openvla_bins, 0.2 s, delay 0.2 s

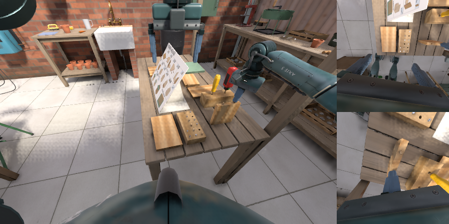R 314 -60 562, -2 70 71, -70 -52 49, 0. L 20 -163 362, 0 72 69, 100 0 0, 110. Base. Head 0 44. Camera 502, 0 -72 -69

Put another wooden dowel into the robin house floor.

128 118 120 131 128 128 0 128 128 128 128 128 128 255 128 128 128 128 128
